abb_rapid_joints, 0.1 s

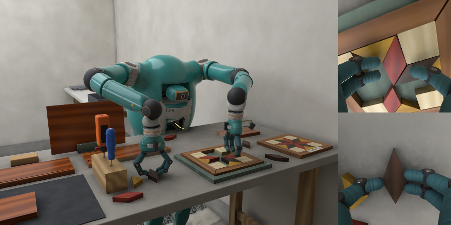R joints 90 67 -85 79 95 -72 -51, 559 -335 13, 1 -1 -100, 15 99 -1, 30, tips 0 -25 130, 12 22 131, -12 22 131. L joints 102 22 -81 51 -86 81 27, 589 2 34, -2 -3 -100, 93 -38 -1, 41, tips 0 31 130, 12 -28 131, -12 -28 131. Torso joints 447. Base. Camera 1393 -708 432, -86 46 -21, 47 88 -1
T_ROB_R: MoveAbsJ [90.0,66.9,-84.7,78.8,94.9,-72.3,-50.5], vmax, fine, tool0;
T_ROB_R: g_MoveTo 29.6;
T_ROB_R: Set_thumb [0.0,-24.9,130.2];
T_ROB_R: Set_index [11.5,21.7,131.1];
T_ROB_R: Set_middle [-11.5,21.9,131.4];
T_ROB_L: MoveAbsJ [102.0,22.3,-81.4,51.0,-85.9,80.6,27.1], vmax, fine, tool0;
T_ROB_L: g_MoveTo 41.3;
T_ROB_L: Set_thumb [0.0,30.7,130.0];
T_ROB_L: Set_index [11.5,-27.7,131.1];
T_ROB_L: Set_middle [-11.5,-27.8,131.5];
Set_torso [447.4];
Set_base [0.0,0.0,0.0];

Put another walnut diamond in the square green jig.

T_ROB_R: g_MoveTo 14.5;
T_ROB_R: Set_thumb [0.0,-20.9,128.2];
T_ROB_R: Set_index [11.5,17.7,129.1];
T_ROB_R: Set_middle [-11.5,17.9,129.4];
T_ROB_L: MoveAbsJ [102.5,25.1,-81.1,55.1,-85.6,81.4,25.1], vmax, fine, tool0;
T_ROB_L: g_MoveTo 44.3;
T_ROB_L: Set_thumb [0.0,31.4,129.1];
T_ROB_L: Set_index [11.5,-29.9,131.0];
T_ROB_L: Set_middle [-11.5,-30.0,130.4];
Set_base [0.0,-0.1,0.0];
